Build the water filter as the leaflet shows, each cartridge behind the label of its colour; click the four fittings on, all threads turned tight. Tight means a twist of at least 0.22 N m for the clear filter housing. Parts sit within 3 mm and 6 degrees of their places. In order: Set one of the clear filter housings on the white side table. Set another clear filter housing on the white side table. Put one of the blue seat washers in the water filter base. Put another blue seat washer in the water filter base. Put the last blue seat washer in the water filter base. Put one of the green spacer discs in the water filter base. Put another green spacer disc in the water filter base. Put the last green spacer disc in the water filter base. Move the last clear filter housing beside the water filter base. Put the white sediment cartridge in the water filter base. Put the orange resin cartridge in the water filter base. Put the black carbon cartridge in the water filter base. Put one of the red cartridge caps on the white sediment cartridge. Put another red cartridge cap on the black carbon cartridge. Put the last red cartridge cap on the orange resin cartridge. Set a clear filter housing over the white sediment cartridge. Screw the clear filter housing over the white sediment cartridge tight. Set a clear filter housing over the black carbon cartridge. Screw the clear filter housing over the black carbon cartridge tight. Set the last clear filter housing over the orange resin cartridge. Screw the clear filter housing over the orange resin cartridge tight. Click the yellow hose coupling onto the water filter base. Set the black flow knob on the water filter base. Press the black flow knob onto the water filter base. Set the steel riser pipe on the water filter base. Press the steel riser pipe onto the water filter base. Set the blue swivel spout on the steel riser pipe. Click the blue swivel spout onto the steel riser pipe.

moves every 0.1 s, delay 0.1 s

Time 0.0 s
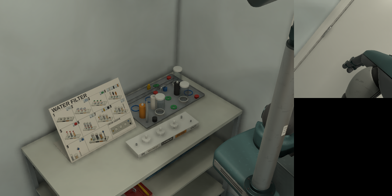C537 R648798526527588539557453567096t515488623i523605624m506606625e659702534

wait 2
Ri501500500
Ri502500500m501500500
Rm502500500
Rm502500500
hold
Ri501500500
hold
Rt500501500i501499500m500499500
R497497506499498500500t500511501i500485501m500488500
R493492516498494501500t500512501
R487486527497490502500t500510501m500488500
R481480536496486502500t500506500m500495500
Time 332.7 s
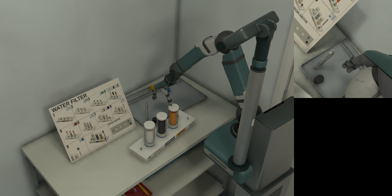C537 R519802639513599488427517566096t519489623i524606624m507606625e583685586

R519504503501503501500t492504501
R517504497
R515503491t494505501
R512503487t494504500
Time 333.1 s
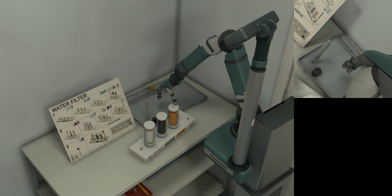C537 R525802639512599488430517569096t515490623i524606624m507606625e586683585

R508504484501498501500
R501504481501496501500t496501499
R497505481501495501500t498500500
R497505486t503499501
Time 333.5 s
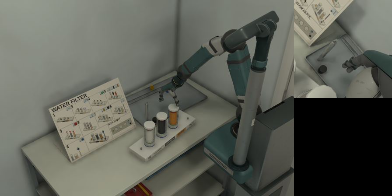C537 R527802633512599489427517567096t507495622i524606624m507606625e589682582

Rt507500501
Rt510500502
Rt513499501
Rt515499501
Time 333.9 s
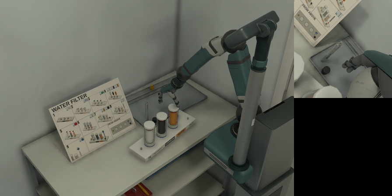C537 R526803631513599489426517565096t505494622i524606624m507606625e589681581

Rt517498501
Rt516499501
Rt516499500
Rt513501500
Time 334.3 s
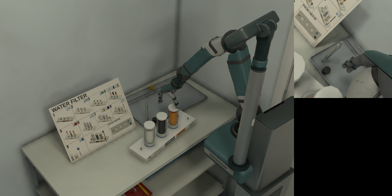C537 R526803631513599489426517565096t514490623i524606624m507606625e589681581

hold
Rt510502500
Rt509502501
Rt509501500
Rt507502500
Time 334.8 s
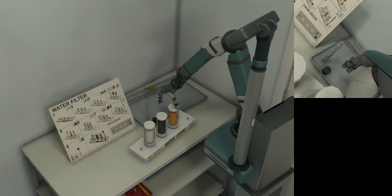C537 R526803631513599489426517565096t518489622i524606624m507606625e589681581

Rt507503501
Rt506503501
Rt505503501
Rt505503501
Rt504503501
R503501499502500501500t499514503i500489501m500492500
R505496497504497502500t498513502i500485501m500488500
R507492494506494502500t497511502m500488500
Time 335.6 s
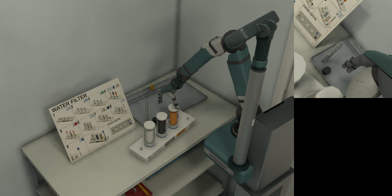C537 R526802630512599490425516565096t518490623i524603625m507605625e589681581

R509493492509491503500t497508501i500496500m500495500
R511496489510489503500t498505500i500498500m500495500
R512497487511489503500t499503500i500498500m500499500
R511500489510490502500t500499500i500499500m500499500
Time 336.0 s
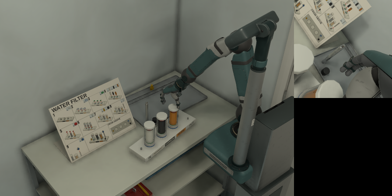C537 R530800627510599502418507556075t515502625i524591625m507594625e594679575

R507508493506494501500t500504500i500497500m500497500
R503513497503497500500t500499500i500501500m500499500
R500509499t500504500i499498500m500497500
R500503500500500500500t500499500i500501500m500499500
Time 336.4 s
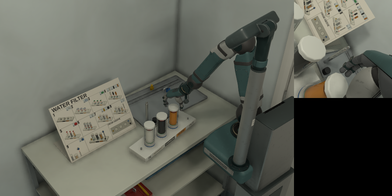C537 R533802625507599513412500548070t515504625i524589625m507591625e596678574

Ri500501500
Rt500503500i500495500m500495500
Rt500503500i500495500
Rm500495500
